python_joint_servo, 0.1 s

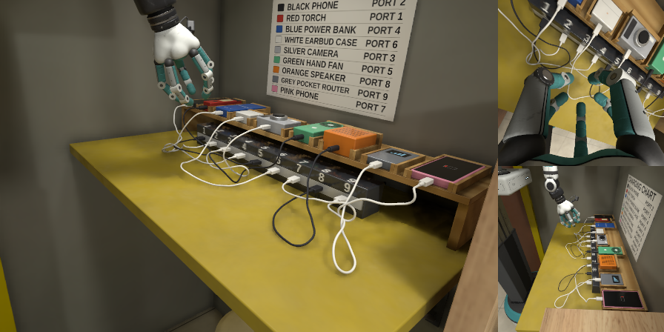R joints -2 39 141 5 -26 109, 455 9 185, 42 -2 -91, -33 -93 -14, 49, tips 0 -33 147, 31 -10 147, 19 26 146, -19 26 147, -30 -10 147. Torso joints 964. Base. Camera 38 -675 300, 62 71 -34, 77 -64 5
arm.servo_j([-0.042, 0.689, 2.467, 0.079, -0.452, 1.902])
arm.gripper.move(0.049)
arm.move_thumb(0.000, -0.033, 0.147)
arm.move_index(0.031, -0.010, 0.147)
arm.move_middle(0.019, 0.026, 0.146)
arm.move_ring(-0.019, 0.026, 0.147)
arm.move_little(-0.030, -0.010, 0.147)
torso.move(0.964)
base.move(0.000, 0.000, 0.000)

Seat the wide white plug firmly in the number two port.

arm.servo_j([-0.047, 0.708, 2.463, 0.063, -0.483, 1.925])
arm.gripper.move(0.048)
arm.move_thumb(0.000, -0.032, 0.147)
arm.move_index(0.030, -0.010, 0.147)
arm.move_middle(0.018, 0.025, 0.146)
arm.move_ring(-0.018, 0.025, 0.147)
arm.move_little(-0.029, -0.010, 0.147)
